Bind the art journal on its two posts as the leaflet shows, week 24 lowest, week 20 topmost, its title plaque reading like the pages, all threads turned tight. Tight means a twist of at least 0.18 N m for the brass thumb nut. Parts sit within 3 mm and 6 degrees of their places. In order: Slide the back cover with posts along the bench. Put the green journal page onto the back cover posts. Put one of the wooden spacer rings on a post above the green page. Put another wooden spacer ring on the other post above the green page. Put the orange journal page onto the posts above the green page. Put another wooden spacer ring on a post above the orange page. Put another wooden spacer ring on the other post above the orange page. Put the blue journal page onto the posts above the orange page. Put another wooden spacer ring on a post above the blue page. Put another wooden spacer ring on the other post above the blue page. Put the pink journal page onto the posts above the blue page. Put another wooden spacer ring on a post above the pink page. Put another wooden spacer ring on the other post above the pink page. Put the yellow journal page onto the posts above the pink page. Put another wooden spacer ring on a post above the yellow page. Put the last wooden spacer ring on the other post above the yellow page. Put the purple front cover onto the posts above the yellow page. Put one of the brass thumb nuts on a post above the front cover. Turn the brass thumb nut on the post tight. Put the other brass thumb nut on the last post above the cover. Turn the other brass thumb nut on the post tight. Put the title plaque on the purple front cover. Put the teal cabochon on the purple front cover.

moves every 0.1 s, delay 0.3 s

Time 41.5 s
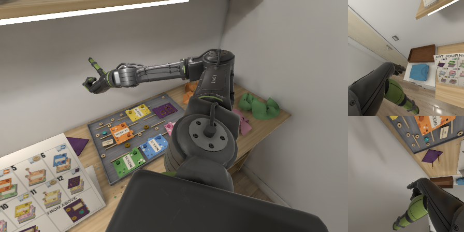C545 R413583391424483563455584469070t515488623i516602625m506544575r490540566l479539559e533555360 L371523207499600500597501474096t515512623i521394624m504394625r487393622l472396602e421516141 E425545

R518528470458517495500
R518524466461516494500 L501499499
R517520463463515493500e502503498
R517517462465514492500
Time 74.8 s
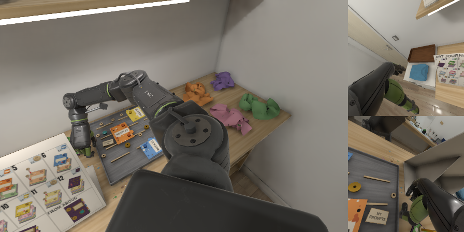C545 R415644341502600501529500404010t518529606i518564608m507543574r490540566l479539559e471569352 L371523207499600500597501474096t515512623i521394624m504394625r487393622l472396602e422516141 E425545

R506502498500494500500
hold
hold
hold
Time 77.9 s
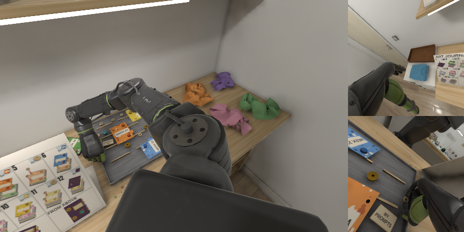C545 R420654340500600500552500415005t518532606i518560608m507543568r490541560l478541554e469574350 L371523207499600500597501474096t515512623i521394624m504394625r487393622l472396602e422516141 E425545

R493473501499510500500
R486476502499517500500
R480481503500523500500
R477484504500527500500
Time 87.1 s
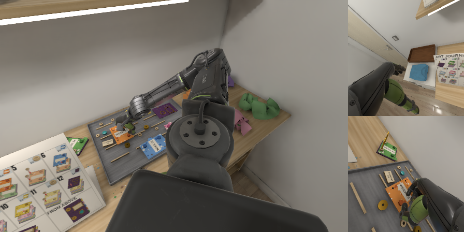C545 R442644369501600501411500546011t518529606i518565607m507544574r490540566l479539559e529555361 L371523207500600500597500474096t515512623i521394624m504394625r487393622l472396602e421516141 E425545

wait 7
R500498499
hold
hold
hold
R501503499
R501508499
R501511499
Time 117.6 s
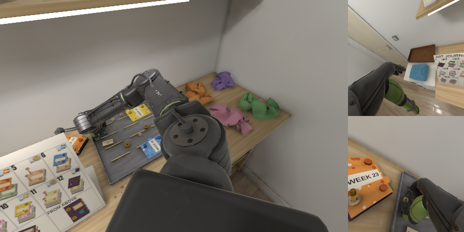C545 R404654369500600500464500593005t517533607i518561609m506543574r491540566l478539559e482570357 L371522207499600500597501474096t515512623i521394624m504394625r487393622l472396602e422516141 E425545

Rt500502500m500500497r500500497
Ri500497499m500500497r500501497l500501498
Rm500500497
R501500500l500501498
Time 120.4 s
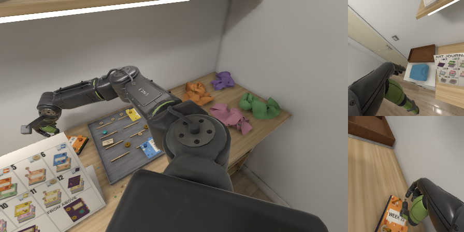C545 R367634351500600500401500516004t518533606i518560608m507543568r490541560l478540554e465564349 L372522207500600500597501474096t515512623i521394624m504394625r487393622l472396602e422516142 E425545

hold
hold
R502499500
hold
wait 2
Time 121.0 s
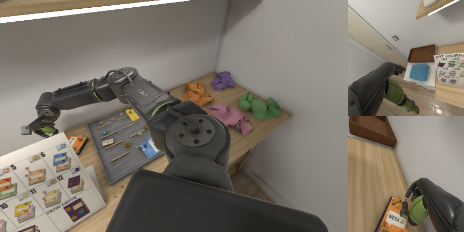C545 R367634350500600500401500516004t518533606i518560608m507543568r490541560l478540554e465564349 L372522207499600500597501474096t515512623i521394624m504394625r487393622l472396602e422516142 E425545

R501499499
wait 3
R502500497499499500500
R502501494498499500500
R502501494498500500500
R501500495
R501501497
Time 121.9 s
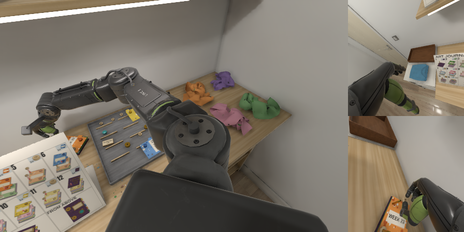C545 R367634350500600499401500515004t518533606i518560608m507543568r490541560l478540554e465565349 L372522207499600500597501474096t515512623i521394624m504394625r487393622l472396602e422516142 E425545

R501502499
R501504500
R501505499
R501507499501500500500
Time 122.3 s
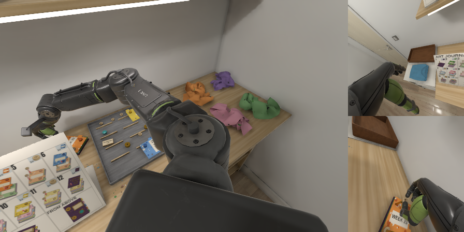C545 R367635348500600498401500515004t518533606i518560608m507543568r490541560l478540554e465565349 L372522207499600500597501474096t515512623i521394624m504394625r487393622l472396602e422516142 E425545

R501510499502500500500
R501516499
R501520499
R501520500
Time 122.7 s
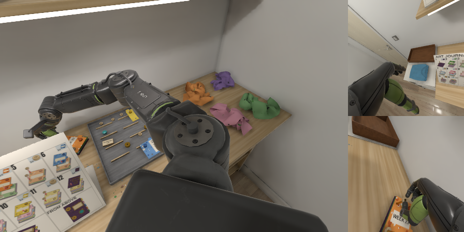C545 R367638348500600499401500515004t518533606i518560608m507543568r490541560l478540554e464567348 L372522207499600500597501474096t515512623i521394624m504394625r487393622l472396602e422516141 E425545

R501517500
R501511499
R501505499t499501499m500501499
Rt499500500i500499500m500500499
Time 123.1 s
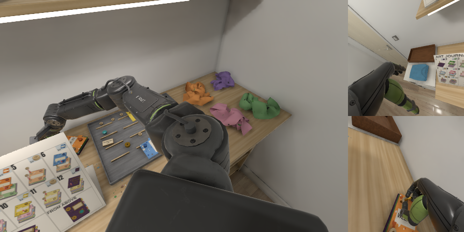C545 R367647348500600499401500515004t518533606i518560608m507543568r490541560l478540554e463572346 L372522207499600500597501474096t515512623i521394624m504394625r487393622l472396602e422516142 E425545

R502500499t500499500i500501500m500499500
Rt500496500i499503500m500499501
Ri500504500m500500501
Rt500498500r500500501l500500501
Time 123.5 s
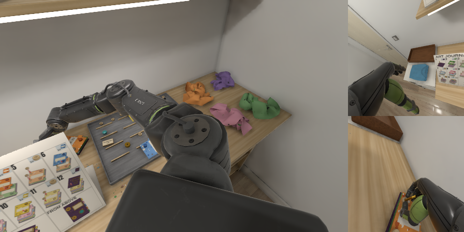C545 R367649348500600500401500515004t517533606i518560608m507544567r490541560l478540554e462573345 L372522207499600500597501474096t515512623i521394624m504394625r487393622l472396602e422516142 E425545

Ri500502500m500500503r500500502l500499502
Rm500500504r500500503l500499504
Rm500500505r500500503l501499503
Rl501499502
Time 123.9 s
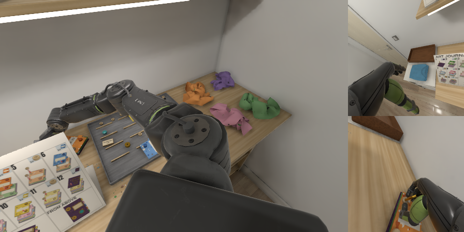C545 R367650348500600500401500515010t517529606i518564608m507543568r490541561l478540555e463573345 L372522207500600500597501474096t515512623i521394624m504394625r487393622l472396602e422516142 E425545

Rr500500502l501500501
R501497499l500500501
R501487499r500500502l500500501e498491501
R501475499r500499501
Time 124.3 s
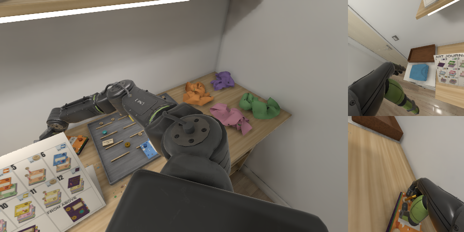C545 R367650348500600500401500515010t518529606i518564608m507543574r490541564l479539558e463573345 L372522207499600500597501474096t515512623i521394624m504394625r487393622l472396602e422516142 E425545

R501464500
R503461499500499500500t500499500i500501499
R508462500500496500500
R516470501501491500500i500501500
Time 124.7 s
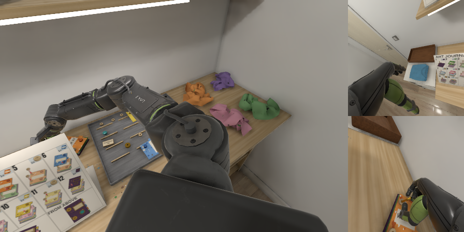C545 R367642348500600500401500515010t518529606i518564608m507543574r490540566l479539559e464568348 L372523207499600500597501474096t515512623i521394624m504394625r487393622l472396602e422516141 E425545

R529482504501483500500
R542493505501477500500
R552502506502472500500
R557506507502470501500
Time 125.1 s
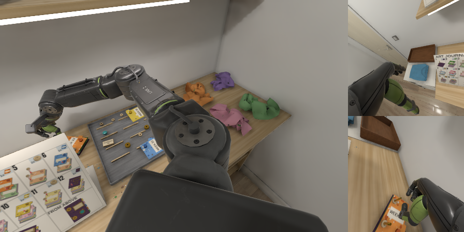C545 R374629349500600501400500501011t518528606i518566608m507543574r490540566l479539559e473563354 L372523207500600500597500474096t515512623i521394624m504394625r487393622l472396602e422516141 E425545

R561508508502469500500
R562508507502470500500e544499509
R563509507502472499500e540494507
R564509508502475499500
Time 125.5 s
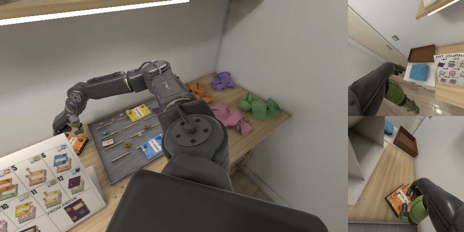C545 R397631353498600504408500460011t518528606i518566608m507543574r490540566l479539559e492564361 L371523207499600500597501474096t515512623i521394624m504394625r487393622l472396602e422516141 E425545

R564509508502477499500
R564509508502479499500
R564510508502482499500
R565509508502484498500
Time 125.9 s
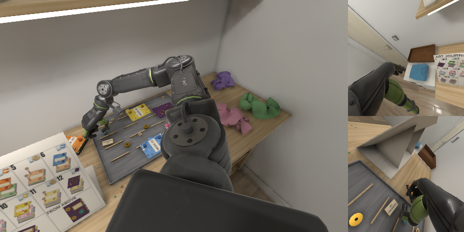C545 R423634357495600507430502429011t518528606i518566608m507543574r490540566l479539559e510560363 L371522207500600500597500474096t515512623i521394624m504394625r487393622l472396602e422516141 E425545

R564509507501487498500
R563509507501489499500
R561508507501492499500
R556507507500494499500
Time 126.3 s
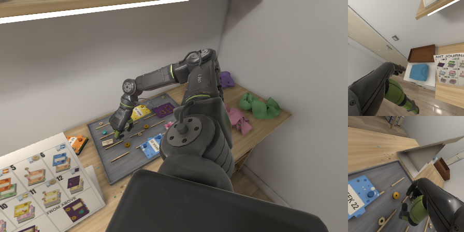C545 R450639361495599509449505414011t518528606i518566608m507543574r490540566l479539559e526554362 L371522207499600500597501474096t515512623i521394624m504394625r487393622l472396602e421516141 E425545

R546506506500496499500
R535506504
R523504502500499500500
R513502501
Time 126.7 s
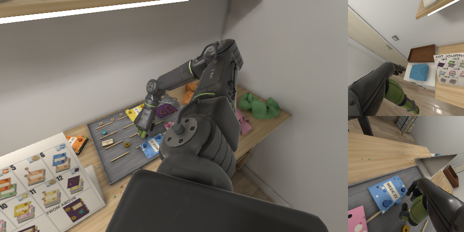C545 R473642364494599509457506410011t518528606i518566608m507543574r490540566l479539559e537547358 L371522207499600500597501474096t515512623i521394624m504394625r487393622l472396602e421516142 E425545

R506501500
hold
hold
hold
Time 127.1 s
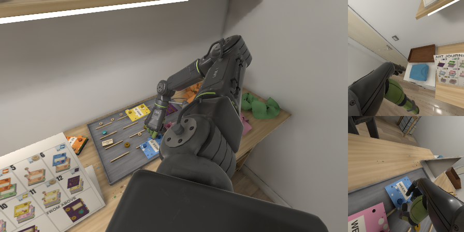C545 R480644365494599509458506409011t518528606i518566608m507543574r490540566l479539559e539546357 L371522207499600500597501474096t515512623i521394624m504394625r487393622l472396602e421516142 E425545

hold
R500498499
hold
hold
R500499499
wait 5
R501504499
R501511499
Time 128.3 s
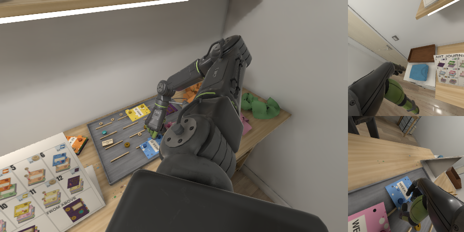C545 R480644365494599509458506409011t518528606i518566608m507543574r490540566l479539559e539546357 L371522207499600500597501474096t515512623i521394624m504394625r487393622l472396602e421516142 E425545

R501514499
R500512499
R501509499
R501506498
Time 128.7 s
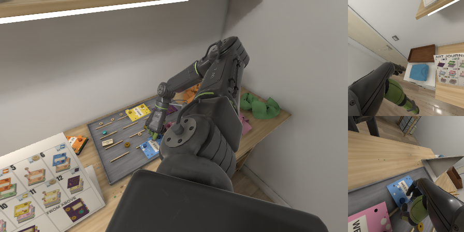C545 R480648365494599509458506409011t518528606i518566608m507543574r490540566l479539559e537547358 L371522207499600500597501474096t515512623i521394624m504394625r487393622l472396602e421516142 E425545

R501503499
R500501499
hold
hold
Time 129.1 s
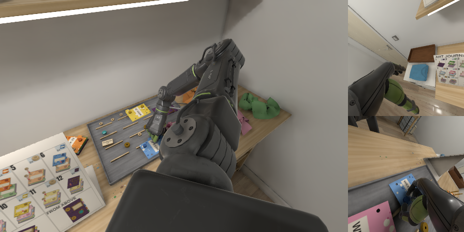C545 R480651365494599509458506409011t518528606i518566608m507543574r490540566l479539559e535549359 L371522207499600500597501474096t515512623i521394624m504394625r487393622l472396602e421516141 E425545

Rt500505500i500495500
hold
hold
Rt500499500i500500501
Rt500500499i500498499m500500499r500500499l500500499
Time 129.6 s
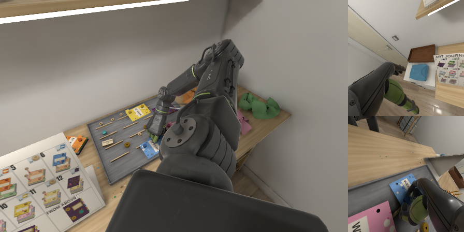C545 R480652365494599509458506409006t518531606i518562608m507543574r490540566l479539559e535549359 L371522207499600500597501474096t515512623i521394624m504394625r487393622l472396602e421516142 E425545

Rm500500497r500500497l501501498
Rt500501499l501500497
Rt500502500i500498500m500500497r500500497
Rm500500498r500501498l500500498
Rm500501498r500501498
Rt500502499i500497499l500501499
hold
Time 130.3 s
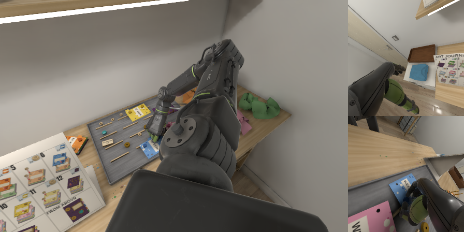C545 R480652365494599509458506409006t518532606i518561608m507543570r490540562l479539556e535549359 L371522207499600500597501474096t515512623i521394624m504394625r487393622l472396602e421516142 E425545

hold
R501493499t500504498i501495498
R501485499t501507497i502492497m500500498r500501498l500500499
R501479499t501509496i502491495m500500497l500501498
R499476499i502490495r500501497
R493476499499502500500t501510496m500500497r500501497l500501498
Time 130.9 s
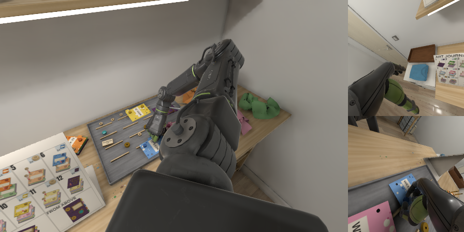C545 R480650365494599509458506409005t518532606i518561608m507544569r490541561l479540555e537548358 L371522207499600500597501474096t515512623i521394624m504394625r487393622l472396602e421516142 E425545

R484478499499504500500m500500497l500501498
R468482500499508501500l500501498
R454485500498511501500
R444488501498513500500m500501499r499501499
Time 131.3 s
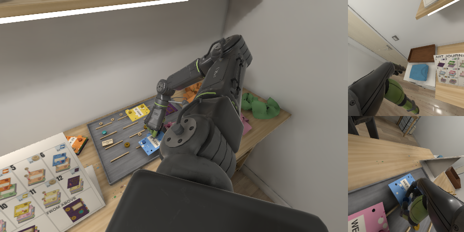C545 R478641366494599508456505410005t518532606i519560608m507544565r490542558l478541553e539545357 L371522207499600500597501474096t515512623i521394624m504394625r487393622l472396602e421516142 E425545

R438489501498515500500
R435489500498515501500
R436489500498515501500
R436490501498516500500e459516507
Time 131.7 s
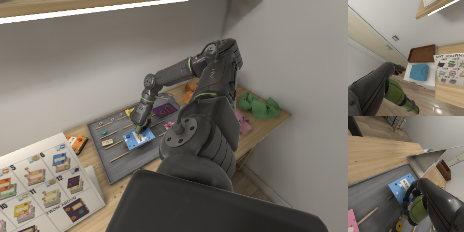C545 R457635366495600507442503419005t518532606i519560608m507545563r490543556l478542551e530551361 L371522207499600500597501474096t515512623i521394624m504394625r487393622l472396602e421516142 E425545

R436491501498516500500e454514504
R435493501498515501500e453516500
R437498501498515500500e449515497
R439500501498515500500
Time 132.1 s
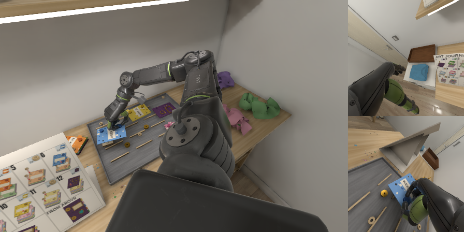C545 R429632366497600504425500434005t518532606i519560608m507545563r490543556l478542551e512559363 L371522207499600500597501474096t515512623i521394624m504394625r487393622l472396602e421516141 E425545

R443500501499514500500
R453503500500512500500
R465504500500509500500
R478504500500506501500
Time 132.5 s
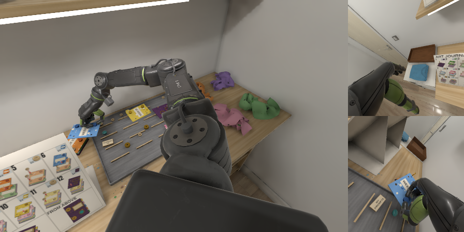C545 R402631366498600500412498452005t518532606i519560608m507545563r490543556l478542551e491565360 L371522207500600500597500474096t515512623i521394624m504394625r487393622l472396602e422516141 E425545

R488502500501503501500
R496501500
hold
hold
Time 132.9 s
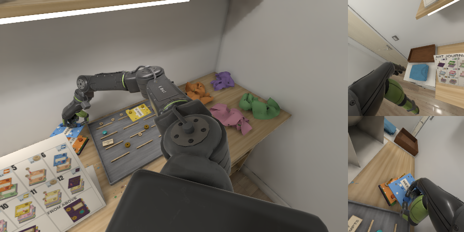C545 R389633367498600499407498463005t518532606i519560608m507545563r490543556l478542551e481568357 L372522207499600500597501474096t515512623i521394624m504394625r487393622l472396602e422516141 E425545

hold
hold
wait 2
R501499496501502500500
R500501493502503501500
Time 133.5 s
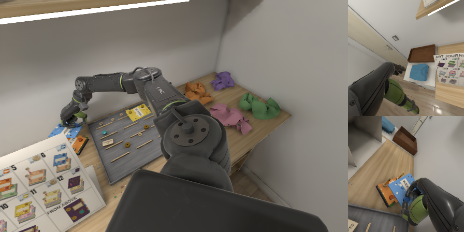C545 R388633367498600500407498463005t518532606i519560608m507545563r490543556l478542551e480568357 L371522207499600500597501474096t515512623i521394624m504394625r487393622l472396602e422516141 E425545

R499501490502503501500
R499502488502503501500
R499502487
R500502488
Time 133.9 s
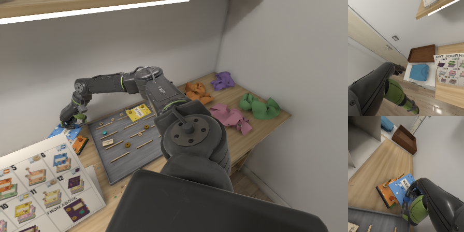C545 R387634365497600502406498466005t518532606i519560608m507545563r490543556l478542551e482567357 L371522207499600500597501474096t515512623i521394624m504394625r487393622l472396602e422516141 E425545

R500501491
R500500494
hold
hold
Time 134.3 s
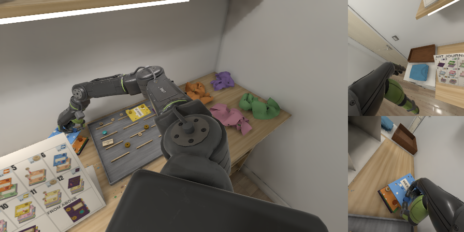C545 R387636360497600503405498468005t518532606i519560608m507545563r490543556l478542551e483567358 L371522207499600500597501474096t515512623i521394624m504394625r487393622l472396602e422516141 E425545

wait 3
R501500499
hold
R501501499
R501501499
